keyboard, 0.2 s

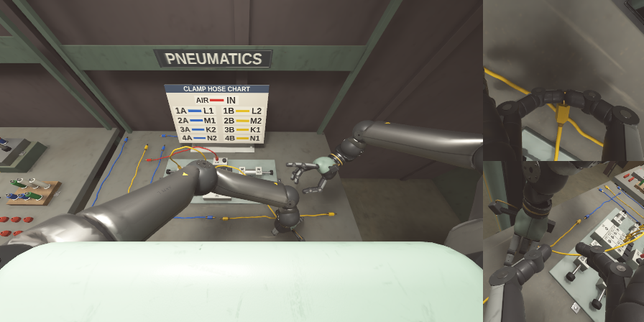R 238 591 262, -76 47 -46, -64 -39 66, 30, tips 0 -25 145, 23 102 129, 0 23 146, -23 38 147. L 192 800 146, 14 99 1, -83 12 -54, 0, tips 0 10 128, 23 -96 135, 0 -6 130, -23 -95 135. Base. Head 0 57. Camera 819, 0 84 54, 100 0 0

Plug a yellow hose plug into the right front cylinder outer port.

R> a3 s2 L> a12 r22 w2 i2 e8 index 0 4 2 middle 0 1 -1 ring 0 3 2
